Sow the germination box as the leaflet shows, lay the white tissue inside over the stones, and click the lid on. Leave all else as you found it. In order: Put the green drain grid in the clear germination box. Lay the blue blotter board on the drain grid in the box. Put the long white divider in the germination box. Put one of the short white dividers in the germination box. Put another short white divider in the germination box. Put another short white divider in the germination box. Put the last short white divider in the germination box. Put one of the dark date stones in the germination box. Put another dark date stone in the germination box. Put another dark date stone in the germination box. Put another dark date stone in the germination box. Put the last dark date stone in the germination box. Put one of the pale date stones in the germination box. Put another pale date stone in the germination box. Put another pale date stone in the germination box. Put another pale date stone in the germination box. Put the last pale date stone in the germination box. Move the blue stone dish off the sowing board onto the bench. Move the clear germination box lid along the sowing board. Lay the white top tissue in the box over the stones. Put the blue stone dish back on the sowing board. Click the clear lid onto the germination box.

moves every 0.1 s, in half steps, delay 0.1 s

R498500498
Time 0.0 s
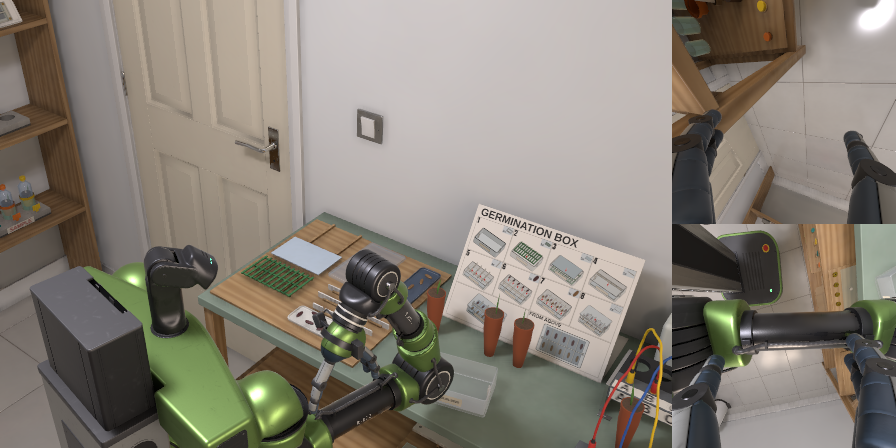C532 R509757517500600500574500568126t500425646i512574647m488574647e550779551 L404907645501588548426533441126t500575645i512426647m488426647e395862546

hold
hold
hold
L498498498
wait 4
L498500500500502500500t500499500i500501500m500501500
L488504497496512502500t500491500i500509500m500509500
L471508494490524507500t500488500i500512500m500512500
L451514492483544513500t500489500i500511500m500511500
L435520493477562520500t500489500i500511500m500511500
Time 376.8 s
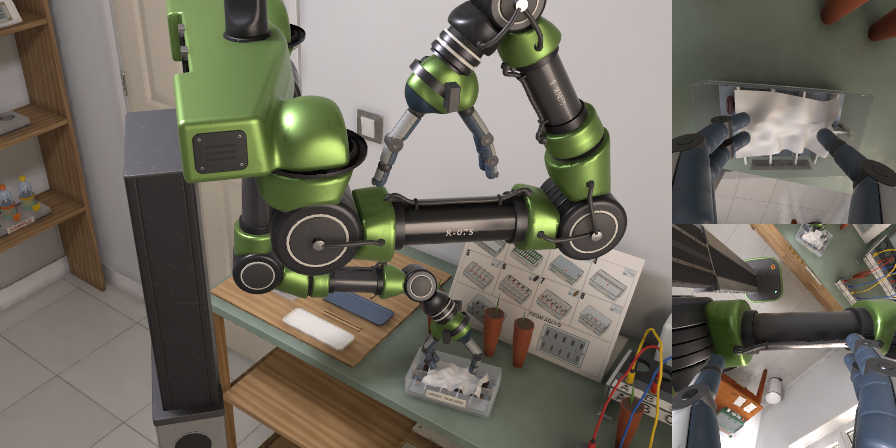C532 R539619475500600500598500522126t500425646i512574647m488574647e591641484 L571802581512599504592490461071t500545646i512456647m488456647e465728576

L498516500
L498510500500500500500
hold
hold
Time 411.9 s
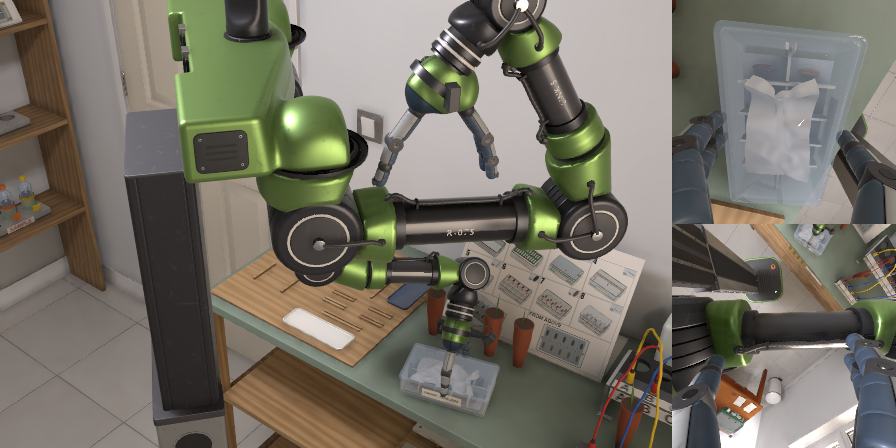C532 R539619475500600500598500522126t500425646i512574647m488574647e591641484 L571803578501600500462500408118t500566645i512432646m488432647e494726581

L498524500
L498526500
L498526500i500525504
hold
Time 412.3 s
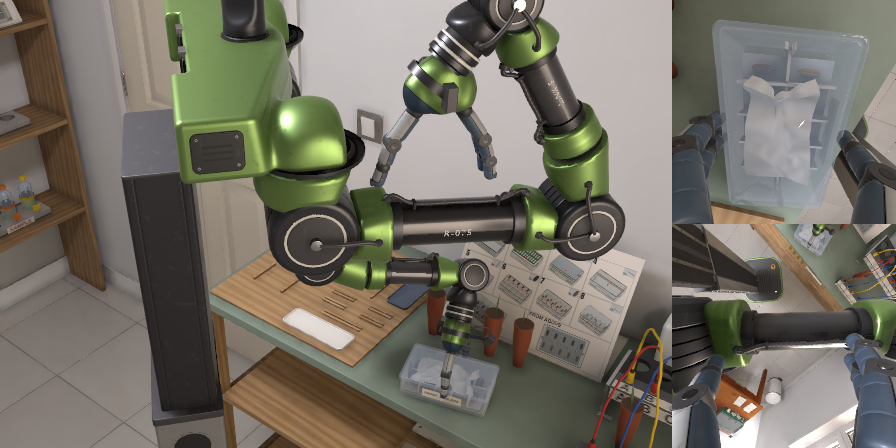C532 R538619474500600500598500522126t500425646i512574647m488574647e591642484 L571804578501600500462501408118t500566645i512431646m488431646e495726581

hold
hold
hold
L496508502t500471503i500524504m500523504
L496498502t500474503i500522504m500521504
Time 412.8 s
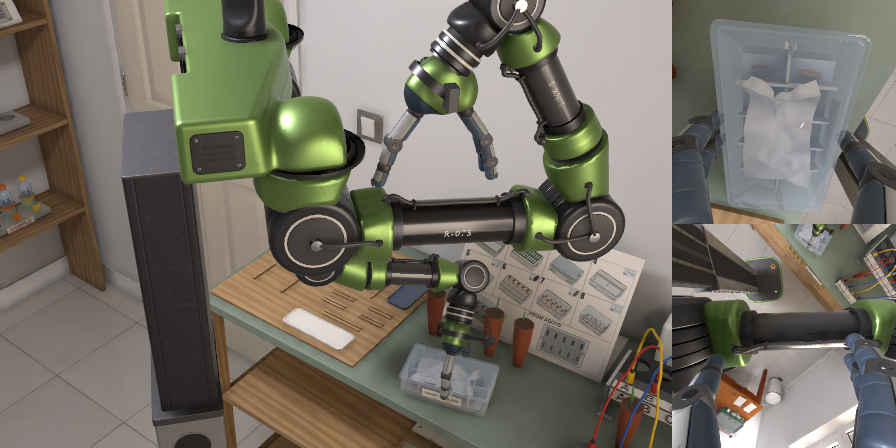C532 R539619475500600500598500522126t500425646i512574647m488574647e591642484 L571805578501600500462501408118t500566645i512431646m488431646e495726581

L496488502t500476503i500521504m500520504
L496482502t500477504i500520504m500519504
L496482500t500478504i500519504m500518504
Li500518504
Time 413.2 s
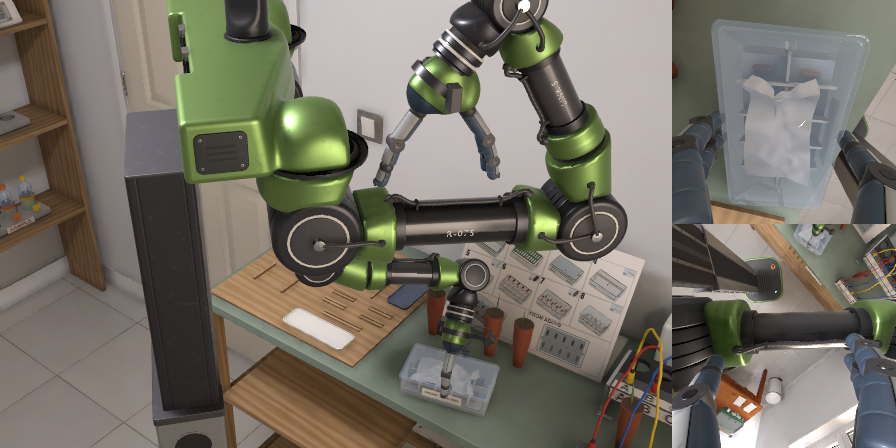C532 R540619475500600500598500522126t500425646i512574647m488574647e591641484 L571803578501600500462500408118t500566645i512431646m488431646e494726581

L496492498t500479504m500517504
hold
Li500518504
Lt500480503
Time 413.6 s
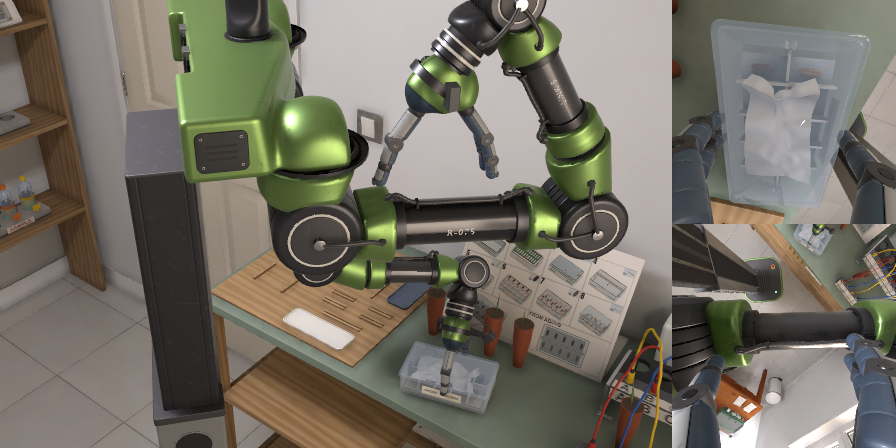C532 R539619475500600500598500522126t500425646i512574647m488574647e591641484 L570802578501600500462500408118t500566646i512431646m488431646e494726581

hold
L500502500
L498506500
L498508500
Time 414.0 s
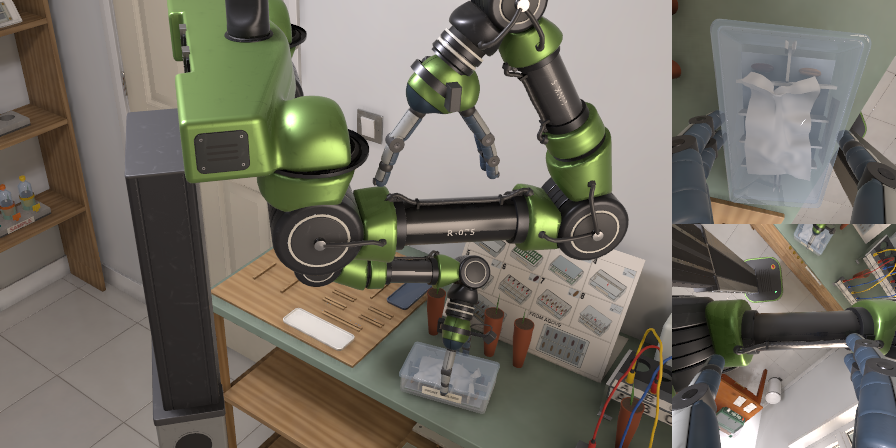C532 R539619475500600500598500522126t500425646i512574647m488574647e591641484 L571802578501600500462500408118t500566646i512431646m488431646e494726581

L498510500
hold
hold
hold
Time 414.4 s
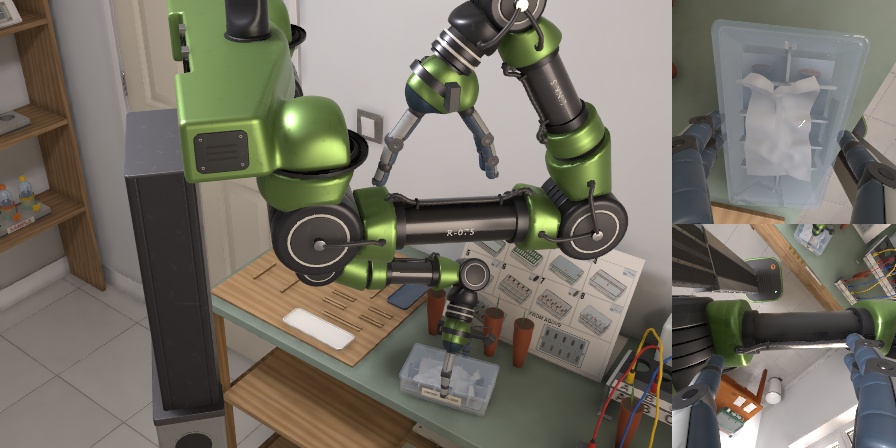C532 R539619475500600500598500522126t500425646i512574647m488574647e591641484 L571804578501600500461500408118t500566646i512431646m488431646e494726581

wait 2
Lt500489502i500510502m500509502
Lt500499500i500501500m500501500
Lt500501500i500499500m500499500
Lt500502500i500497500m500497500
Lt500503501i500496501m500496501
Lt500506501i500496501
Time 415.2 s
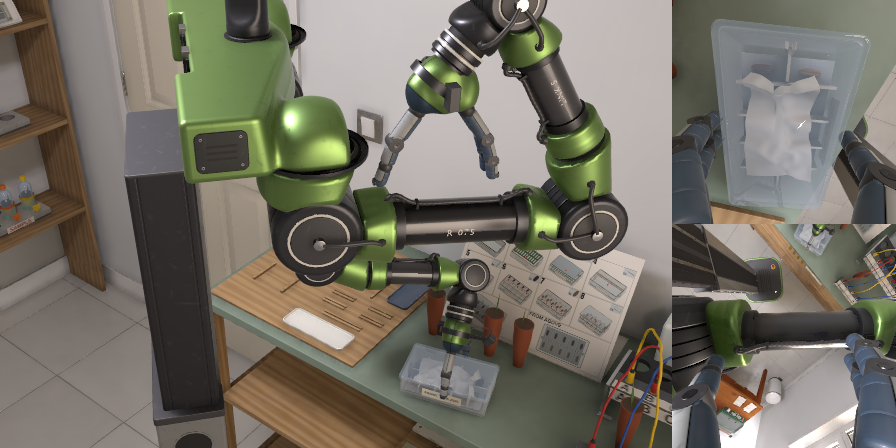C532 R539619475500600500598500522126t500425646i512574647m488574647e591641484 L571804578501600500462500408126t500570645i512427646m488427646e494726581

Lt500506500i500498500
Lt500503500
L498492500i500501500
L498478500
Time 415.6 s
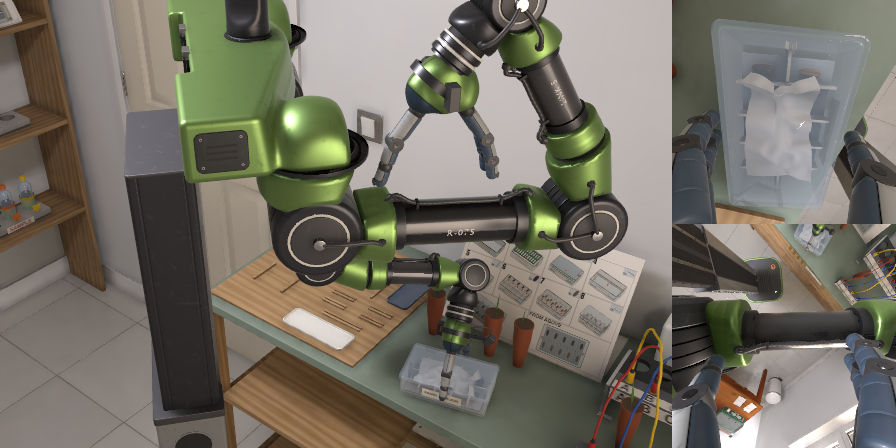C532 R539619475500600500598500522126t500425646i512574647m488574647e591641484 L571804578501600500462500408126t500575645i512425646m488425647e494726581

L496456500
L496432498
L494408494500498498500
L485388485501494492500
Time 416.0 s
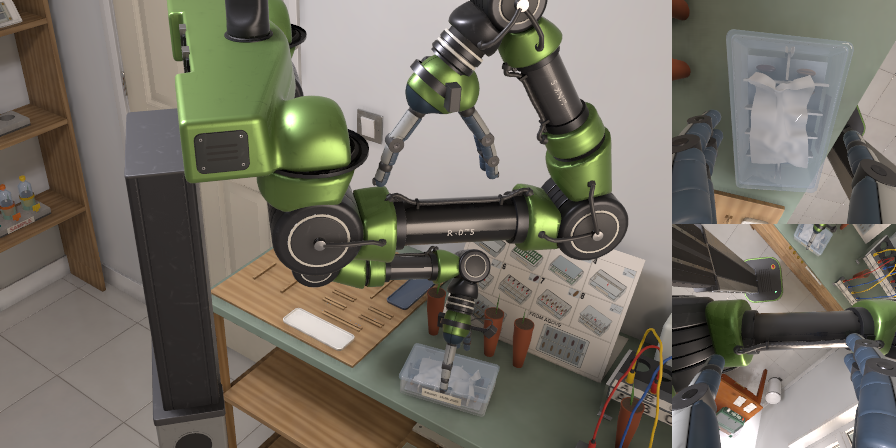C532 R539619475500600500598500522126t500425646i512574647m488574647e591641484 L571797578501600500462500408126t500575645i512426646m488426647e493727581

L476380474501490488500
L467384464499488484500
L465400463499488486500
L471424468497490488500
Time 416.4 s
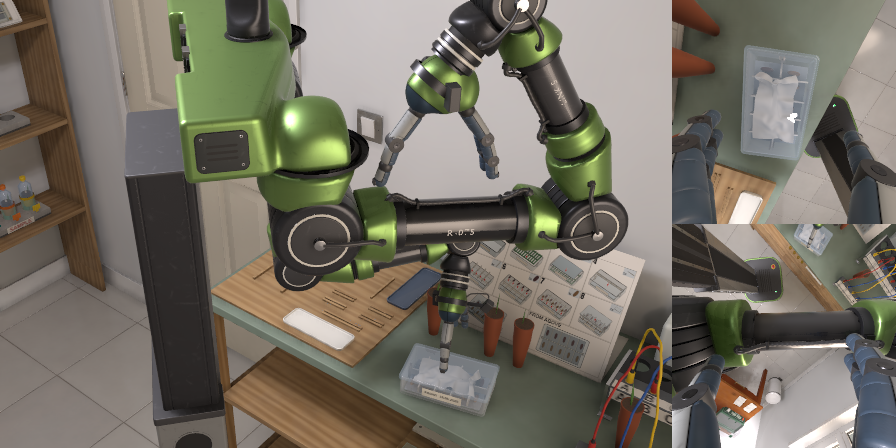C532 R539619475500600500598500522126t500425646i512574647m488574647e591641484 L567776573509600500467503405126t500575645i512426646m488426647e482728578

L480448477499492490500
hold
L496488494
hold
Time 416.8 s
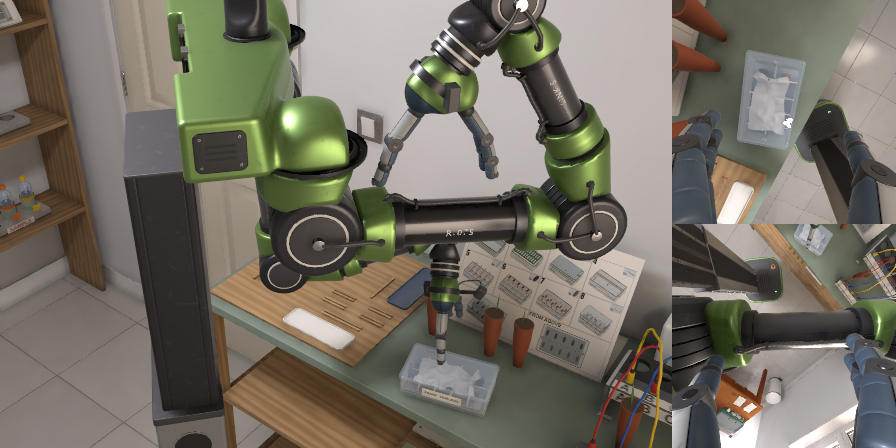C532 R539619475500600500598500522126t500425646i512574647m488574647e591641484 L565769570513599500471504404126t500575645i512426646m488426647e478728578

hold
hold
hold
hold
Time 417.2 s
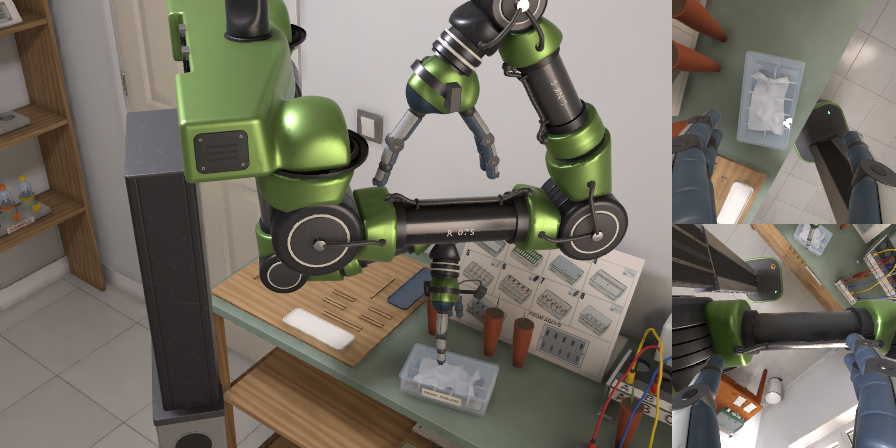C532 R539619475500600500598500522126t500425646i512574647m488574647e591641484 L565769570513599500471504404126t500575645i512426646m488426647e477728578

hold
hold
hold
hold
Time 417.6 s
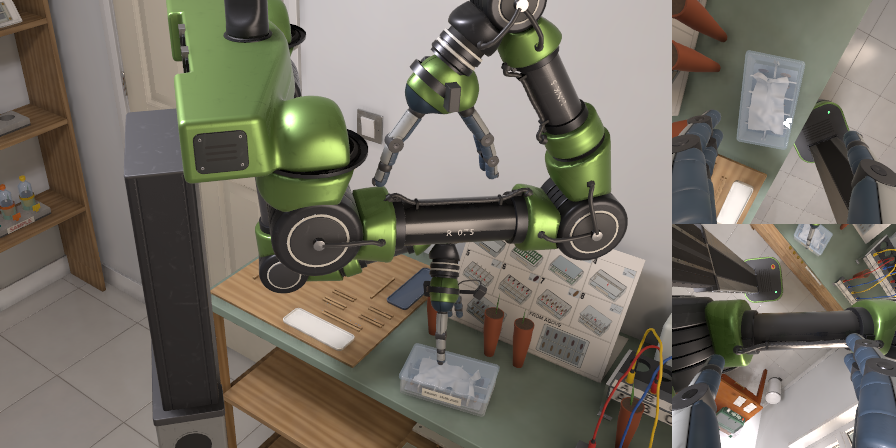C532 R539619475500600500598500522126t500425646i512574647m488574647e591641484 L565769570513599500471504404126t500575645i512426646m488426647e477728578

done
